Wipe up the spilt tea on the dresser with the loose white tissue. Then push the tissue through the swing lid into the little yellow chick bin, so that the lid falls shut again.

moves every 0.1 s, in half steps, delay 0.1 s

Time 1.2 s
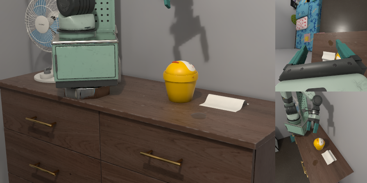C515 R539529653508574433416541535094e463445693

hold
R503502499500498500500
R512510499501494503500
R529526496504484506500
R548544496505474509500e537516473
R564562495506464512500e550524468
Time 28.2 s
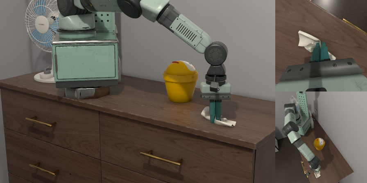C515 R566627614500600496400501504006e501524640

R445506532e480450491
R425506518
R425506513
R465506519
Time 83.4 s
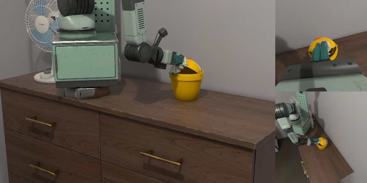C515 R542587679570526567569500428006e488491642

hold
hold
hold
hold
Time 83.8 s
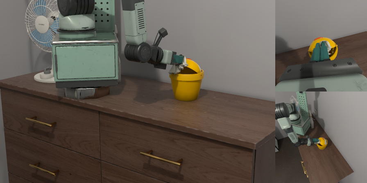C515 R542587679570526567569500428006e488491642

R499500502492496498500
R501500503480494495500
R500502504472492493500
R498502504466490493500
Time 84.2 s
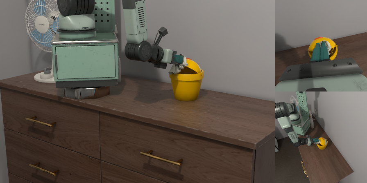C515 R542587679569530566571492430006e489488644

R499502502464488492500e509466533
R501502503463486494500
R500504504465486495500
R499504502466486493500
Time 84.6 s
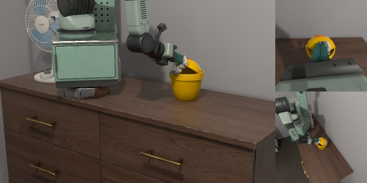C515 R542587680565543563576472441005e490481651

R499504502467484491500
R497504501467482491500
R497502501471480486500
R499502502473480483500
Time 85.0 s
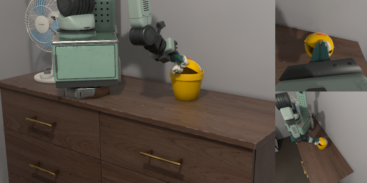C515 R541588680561553559579455459005e490477655

R499504502476480480500
R497504501477480478500
R498502499482482483500
R500502500484486486500
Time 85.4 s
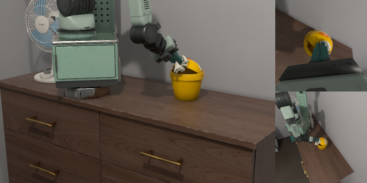C515 R541589680560554558576438479005e490477655

hold
hold
hold
hold
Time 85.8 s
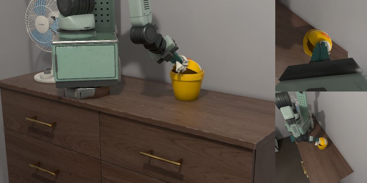C515 R541589680560555558574434485005e490477655

hold
hold
hold
hold
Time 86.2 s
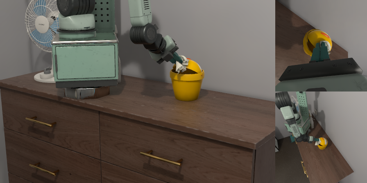C515 R541589680560555558574434485005e490477655

hold
hold
hold
hold
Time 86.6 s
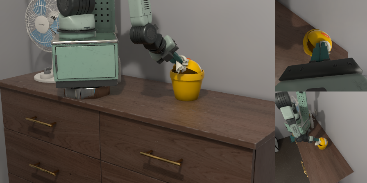C515 R541589680560555558574434485005e490477655

hold
hold
R495496491504506506500
R492494481507512514500
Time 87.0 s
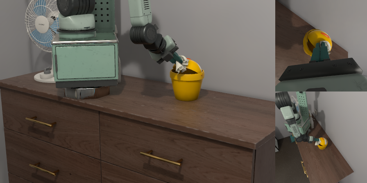C515 R541589680560555558574435485005e490477655

R489492473509518522500
R489494473511520527500
R489496477511524527500
R491500482511526527500
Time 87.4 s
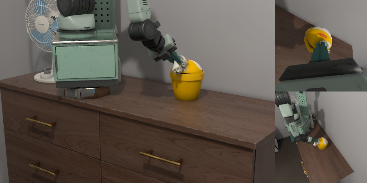C515 R539588675558561554581449471005e488473657

R492504485510526527500
R491506487507526528500
R492508489507528528500
R493510492508528526500
